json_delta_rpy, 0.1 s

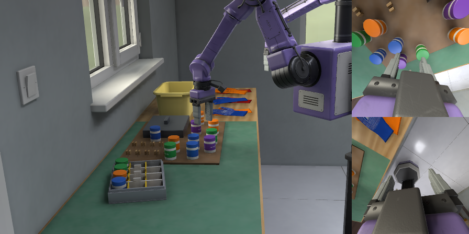R 513 -152 241, 0 0 -100, 0 -100 0, 94. L 383 380 121, 0 1 -100, 16 -99 -1, 54. Base. Camera -914 1364 604, 80 -53 -28, -56 -83 -5

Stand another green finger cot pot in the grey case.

{"left": {"position": {"x": 0.2, "y": -5.5, "z": -5.4}}}
